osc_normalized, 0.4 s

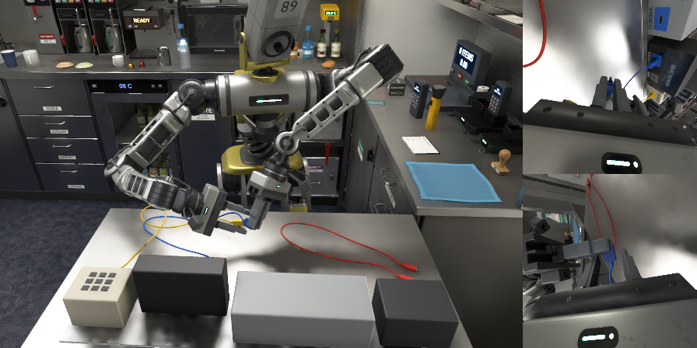R 435 -110 76, 1 88 -47, 37 -44 -82, 37. L 448 -88 79, 36 -44 -82, 53 -63 57, 12. Base. Camera 1204 -165 676, -85 11 -52, 13 99 -1

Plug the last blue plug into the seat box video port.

[0.000, 0.016, -0.008, 0.000, 0.000, 0.000, 0.92, 0.000, 0.000, 0.000, 0.000, 0.000, 0.000, 1.00, 0.000, 0.000, 0.000]
